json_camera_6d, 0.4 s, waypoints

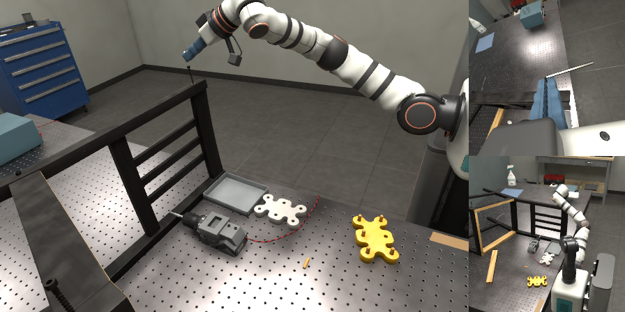R -115 -258 792, -69 38 61, 39 -51 76, 3. Camera 627, -10 -82 -56
{"arm": {"position": [-0.115, -0.258, 0.792], "rotation": [-0.609, -0.767, -0.202, 0.394, -0.513, 0.763], "gripper": 0.003}}

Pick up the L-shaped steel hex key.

{"arm": {"position": [-0.114, -0.252, 0.794], "rotation": [-0.613, -0.762, -0.211, 0.376, -0.516, 0.770], "gripper": 0.000}}
